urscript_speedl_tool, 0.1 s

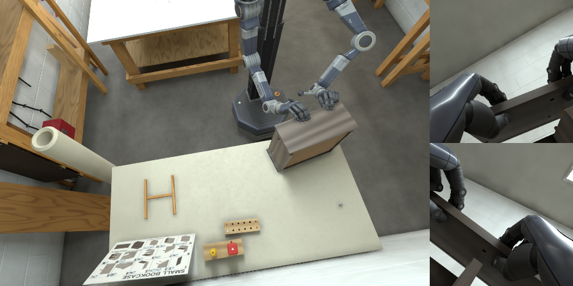R 353 947 519, 51 -6 -86, 12 -98 14, 8, tips 17 35 124, 21 59 126, 5 57 126, -12 54 121, -27 52 108. L 462 947 566, -5 -6 -100, 2 100 -6, 8, tips 15 -37 123, 23 -60 125, 6 -60 125, -10 -43 56, -22 -42 51. Base. Camera 2031, -7 91 40, 100 8 0

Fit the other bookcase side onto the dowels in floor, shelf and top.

speedl(in_tool([0.001, -0.005, -0.004, 0.00, 0.00, 0.00]), a=5) # right
rq_move(255) # right
set_thumb([0.000, 0.000, 0.000]) # right
set_index([0.000, 0.000, 0.000]) # right
set_middle([0.000, 0.000, 0.000]) # right
set_ring([0.000, 0.000, 0.000]) # right
set_little([0.000, 0.000, 0.000]) # right
speedl(in_tool([0.000, 0.000, 0.000, 0.00, 0.00, 0.00]), a=5) # left
rq_move(255) # left
set_thumb([0.000, 0.000, 0.000]) # left
set_index([0.000, 0.000, 0.000]) # left
set_middle([0.000, 0.000, 0.000]) # left
set_ring([0.000, 0.000, 0.000]) # left
set_little([0.000, 0.000, 0.000]) # left
set_base([0.000, 0.000, 0.00])
